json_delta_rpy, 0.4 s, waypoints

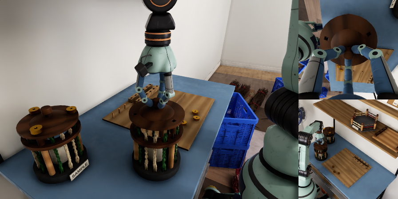R 300 177 1027, -1 0 -100, 92 -40 -1, 19, tips 0 -16 146, 15 8 146, -16 9 146. Base. Camera 103 558 1258, 44 -77 -47, -87 -50 0

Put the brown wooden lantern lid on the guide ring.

{"arm": {"position": {"x": 0.1, "y": -0.1, "z": -19.9}, "rotation": {"roll": 0.3, "pitch": -0.5, "yaw": 0.1}, "grip": 0.03, "thumb": {"thumb_x": 0.0, "thumb_y": 20.0, "thumb_z": -11.0}, "index": {"index_x": -24.5, "index_y": -13.8, "index_z": -17.6}, "middle": {"middle_x": 24.3, "middle_y": -15.6, "middle_z": -17.0}}, "base": {"forward": 0.2, "left": -0.2, "turn_left": 0.0}}
